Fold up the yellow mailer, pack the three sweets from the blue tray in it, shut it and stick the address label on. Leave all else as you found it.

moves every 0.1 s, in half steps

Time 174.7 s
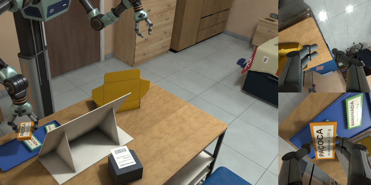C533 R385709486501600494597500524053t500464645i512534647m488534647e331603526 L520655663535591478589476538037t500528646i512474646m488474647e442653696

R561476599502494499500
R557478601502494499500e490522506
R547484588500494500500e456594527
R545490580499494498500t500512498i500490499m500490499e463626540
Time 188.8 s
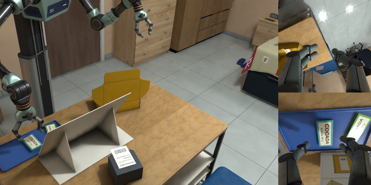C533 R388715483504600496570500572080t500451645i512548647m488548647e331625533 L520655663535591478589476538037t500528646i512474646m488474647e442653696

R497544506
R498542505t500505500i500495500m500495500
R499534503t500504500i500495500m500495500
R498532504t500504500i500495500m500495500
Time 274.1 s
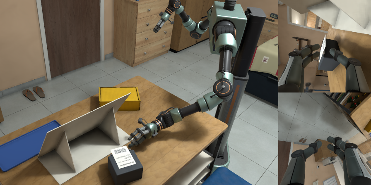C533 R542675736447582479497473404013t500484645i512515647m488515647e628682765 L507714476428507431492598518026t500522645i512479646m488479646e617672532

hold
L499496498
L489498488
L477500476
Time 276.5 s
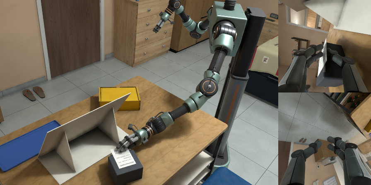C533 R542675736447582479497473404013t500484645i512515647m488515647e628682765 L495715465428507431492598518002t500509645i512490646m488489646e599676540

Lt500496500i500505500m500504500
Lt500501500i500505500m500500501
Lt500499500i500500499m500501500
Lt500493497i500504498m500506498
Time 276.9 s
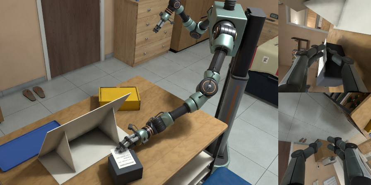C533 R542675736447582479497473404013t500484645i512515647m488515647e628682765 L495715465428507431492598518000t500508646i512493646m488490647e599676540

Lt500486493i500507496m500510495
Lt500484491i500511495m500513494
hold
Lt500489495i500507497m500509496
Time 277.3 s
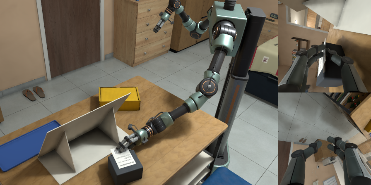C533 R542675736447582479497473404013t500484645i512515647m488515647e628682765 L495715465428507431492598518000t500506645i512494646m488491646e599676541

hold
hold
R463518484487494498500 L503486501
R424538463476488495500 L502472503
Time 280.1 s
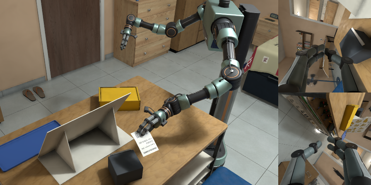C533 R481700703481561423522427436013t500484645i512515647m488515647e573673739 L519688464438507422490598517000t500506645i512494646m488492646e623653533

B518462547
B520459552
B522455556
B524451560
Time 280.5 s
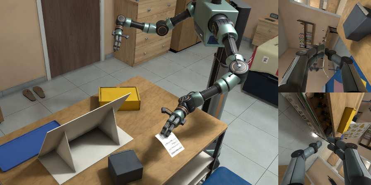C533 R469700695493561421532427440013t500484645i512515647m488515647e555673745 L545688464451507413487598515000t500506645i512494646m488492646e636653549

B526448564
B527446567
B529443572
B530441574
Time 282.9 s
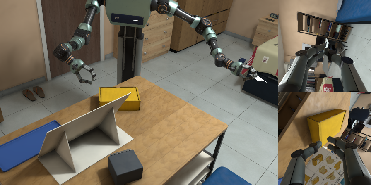C533 R445700582575561476565426518013t500484645i512515647m488515647e416673677 L687688605574507433482598491000t500506645i512493645m488492646e624653714

B517463546
B516467541
B514471536
B512474531
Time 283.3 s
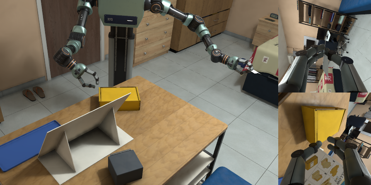C533 R451700573578561486563427526013t500484645i512515647m488515647e410673662 L688688625582507443484598489000t500506645i512493645m488492646e612653725

B509479525
B507484520
B505489515
B503493509
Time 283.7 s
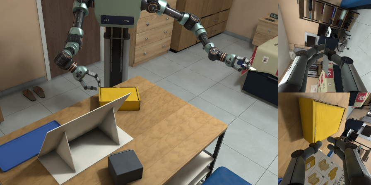C533 R454700569578561490561426529013t500484645i512515647m488515647e408673655 L688687634585507447484598488000t500506645i512493645m488492646e605653731

hold
hold
hold
hold
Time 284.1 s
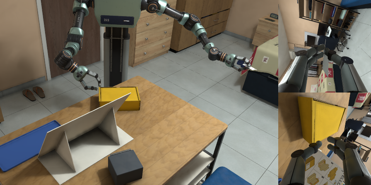C533 R455700569578561490561427529013t500484645i512515647m488515647e408673654 L688688634585507447484598488000t500506645i512493645m488492646e605653731

hold
L489496497
L460494474498506508500
L429494451494512515500
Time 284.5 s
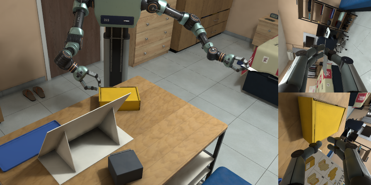C533 R455700569578561490561427529013t500484645i512515647m488515647e408673654 L682688630583510445480597487000t500506645i512493645m488492646e605653731

L411494440495516519500
L406496443496516521500
R498498501 L404498448499516519500
R498498501 L402500452502516520500
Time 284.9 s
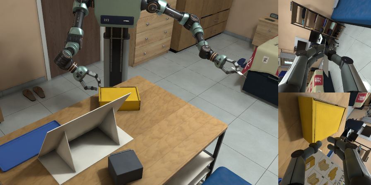C533 R454700569578561490561427529013t500484645i512515647m488515647e408673654 L662688617574520436465593489000t500506645i512493645m488492646e605653730

L400502458503516521500
L396504462506518522500
L393506466507520521500
R498498501 L393506469509520520500i500509496
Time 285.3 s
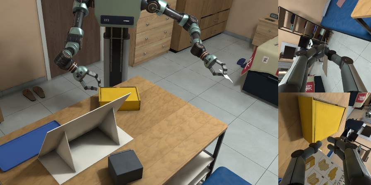C533 R454700569578561490561427529013t500484645i512515647m488515647e408673654 L639690609560534428449586499000t500506645i512493645m488492646e604656730

L395506472511522519500
L397506476514524520500
R497498502 L394508479514526517500t500489495i500510496m500508497
L392508480516530516500t500487494i500511495m500509496
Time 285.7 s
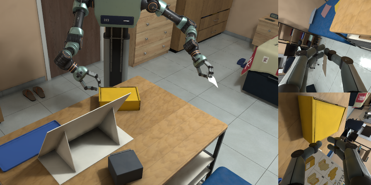C533 R454700568578561490561427529013t500484645i512515647m488515647e408673654 L616693603541549423440578518000t500506645i512494646m488492646e601662728

L395506481515532514500t500489495i500510496m500508497
R498498501500498500500 L392504480512536514500t500488494i500511495m500509496
L392502480511540512500t500489495i500510496m500508497
L395502481510542510500t500488494i500511495m500509496
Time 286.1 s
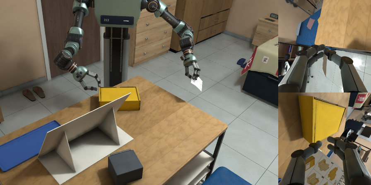C533 R454700568578561491561427530013t500484645i512515647m488515647e408672653 L592694598514560421441569542000t500506645i512494646m488492646e596670723

L396498478506544510500t500486492i500512494m500511495
L396494478503544510500
R498498501 L396492478499546507500t500486493
L395490477494548506500
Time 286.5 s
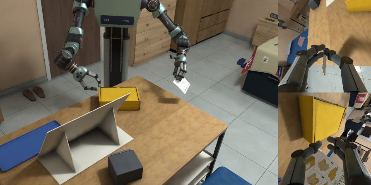C533 R454700568578561491561427530013t500484645i512515647m488515647e408672653 L568694593484561422454565560000t500505645i512494645m488492646e587680716

L398486477490546506500
L395484477488546507500t500489494i500510495m500509496
L397482476483546507500t500487494i500511495m500510496
R498498501 L399482476481544506500t500491496i500508497m500507497
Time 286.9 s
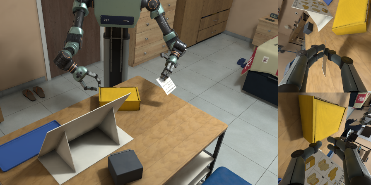C533 R454700568578561491561427530013t500484645i512515647m488515647e408672653 L545691588455551427473570566000t500505645i512494646m488492646e575688707

L395482477478544506500
L396484478475540505500
L392486480472538507500
R497496502 L392488483472536507500i500509496
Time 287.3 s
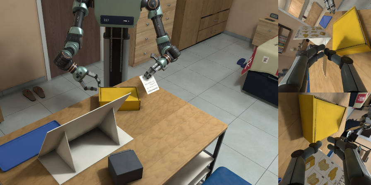C533 R454700568578561491561427530013t500484645i512515647m488515647e408672653 L522687583432535436487581557000t500506645i512494646m488492646e559693697

L394488484473532506500
R498498501 L392492488476528507500
L389498491476526507500
L391502495476524507500t500490495
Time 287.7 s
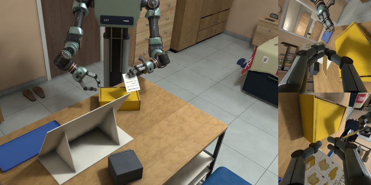C533 R454700567578561491561427530013t500484645i512515647m488515647e408671652 L497686580418520446494590543000t500506645i512494646m488492646e542695690

L390504500479522507500t500491495
L401506503484518504500
L437504503490510503500
L477500504
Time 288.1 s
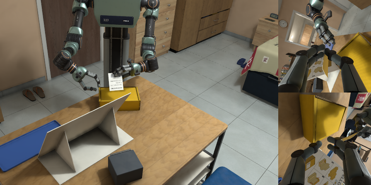C533 R454700567578561491561426530013t500484645i512515647m488515647e408671652 L480687581412512454494594534000t500506645i512494646m488492646e528694686

hold
hold
hold
hold
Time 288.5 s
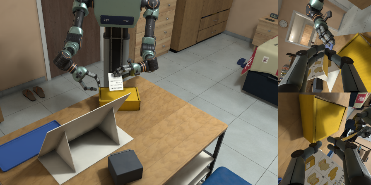C533 R454700567578561491561427530013t500484645i512515647m488515647e408671652 L480687581412512454494594534000t500506645i512494646m488492646e527694687

R501496502 L501498502
L504500502
hold
R502498503
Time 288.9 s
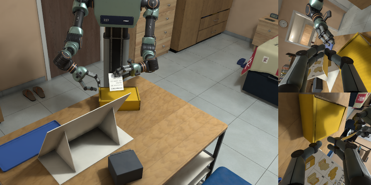C533 R454700567578561491561427530013t500484645i512515647m488515647e408671652 L481688581412512454494594535000t500506645i512494646m488492646e528694687

hold
hold
R501498502498498501500 L501522497
R500498500497498499500 L502546492500498500500
R502498499495498498500 L501550497504498500500
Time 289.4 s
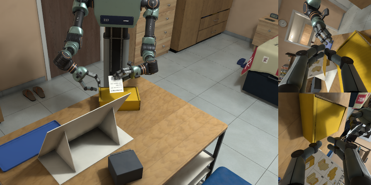C533 R454700567578561491561427531013t500484645i512515647m488515647e408671652 L481691580412512454494594535000t500506645i512494646m488492646e528694687

R504498500493500499500 L499542507513498502500
R519498501496500500500 L498534513524498505500
R533498502 L498526513535498505500
R538498502 L497522511541496507500
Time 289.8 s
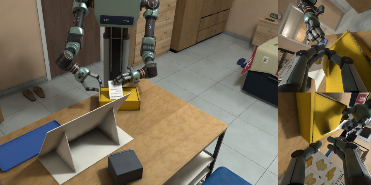C533 R458700566579561489560428534013t500484645i512515647m488515647e410671652 L480701581413517455491586550000t500506645i512494646m488492646e528695688

R534500504 L498518508542496509500
R534502504 L499516507541498507500
R536504503 L500512504541498507500
R539502503 L499512503542498509500
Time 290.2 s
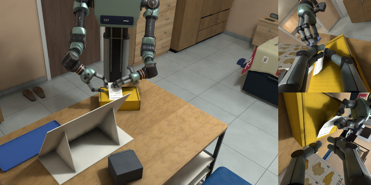C533 R465701566579561489560428533013t500484645i512515647m488515647e415671652 L480705583412525459486569571000t500506645i512494646m488492646e528694686

R535504505 L499512503540498510500
R534506504 L499514503534498508500
R532510505 L499514503529500507500
R534514504 L499516503524500505500
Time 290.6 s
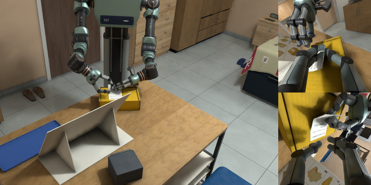C533 R473703566579561489560428533013t500484645i512515647m488515647e419671652 L480709583411531466481543588000t500506645i512494646m488492646e528692683

R534518504 L501512502518500504500
R523522503 L501508502513500502500
R509528504 L499504503
R499532503 L499500503
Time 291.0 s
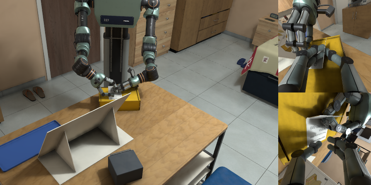C533 R479709566579561489560428533013t500484645i512515647m488515647e422670652 L480712583410532469480534592000t500506645i512494646m488492646e529691681

R499530503
R498528504
R501532506500500500500t500494502 Lt500490496i500509496
R502530508t500490504 Lt500489495i500510495m500509496
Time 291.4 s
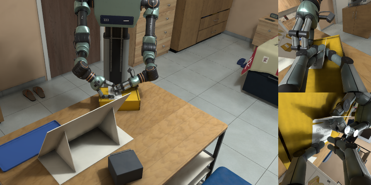C533 R478712566579561488561428535005t500492642i512515647m488515647e422669651 L480712583411532469480534592000t500506645i512494646m488492646e529691681

R502530508t500488504 Lt500487494i500511494m500511495
Rt500486505 Li500512494m500512495
R502528508t500483506
Rt500481506 Lt500490495i500509496m500509496
Rt500479506 L499496498t500497499i500503499m500503499
Rt500477507 L499494498t500501500i500499500m500499500
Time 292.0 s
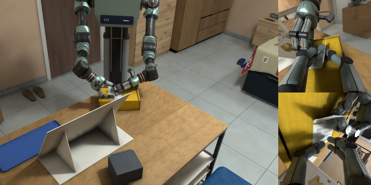C533 R478712566578562487562429535005t500493642i512515647m488515647e422668651 L480712583411532469480534592000t500505645i512494645m488491646e529691680

Rt500475507 L498492501t500502500i500498500m500498500
Rt500474507 L498490501t500504500i500497500m500497500
Rt500472507 L498486501t500505500i500495500m500496500
Rt500470507 L498480504t500511500i500493501m500493500
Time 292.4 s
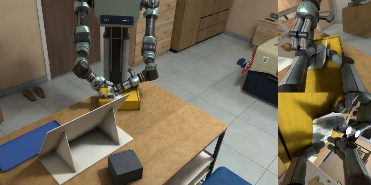C533 R478712566578561488561429534005t500492642i512515647m488515647e422669651 L480712583411533469480534592001t500508645i512492646m488489647e529691681

Rt500468507 L497476506t500511500i500494501m500496500
Rt500467508 L498472508t500511500i500495501
Rt500465508 L496472509t500510500
Rt500463508 L497472511t500509501
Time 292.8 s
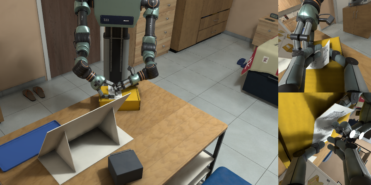C533 R478711566578561488561429535005t500492642i512515647m488515647e422669651 L480709584411533468480534592013t500515644i512485647m488484647e528691682

Rt500461507 L496470514t500509501
Rt500461507 L496466514
Rt500462506 L500476509t500500501
L499480503t500495500
